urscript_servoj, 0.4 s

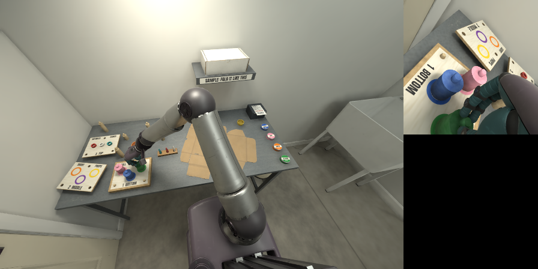R joints -22 49 25 92 34 18 -86, 430 436 97, 6 3 -100, 0 100 3, 11, tips 15 33 124, 24 58 125, 7 59 126, -11 43 56, -22 42 51. Torso joints 725. Base. Camera 18 142 785, 62 -11 -78, -17 -98 0
servoj([-0.3894, 0.8578, 0.4442, 1.6080, 0.5889, 0.3146, -1.5036])
rq_move(227)
set_thumb([0.015, 0.033, 0.124])
set_index([0.024, 0.058, 0.125])
set_middle([0.007, 0.059, 0.126])
set_ring([-0.011, 0.043, 0.056])
set_little([-0.022, 0.042, 0.051])
set_torso([0.725])
set_base([0.000, 0.000, 0.0000])

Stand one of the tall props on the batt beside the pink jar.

rq_move(153)
set_thumb([0.015, 0.021, 0.125])
set_index([0.024, 0.074, 0.125])
set_middle([0.007, 0.074, 0.126])
set_ring([-0.010, 0.040, 0.063])
set_little([-0.021, 0.039, 0.057])
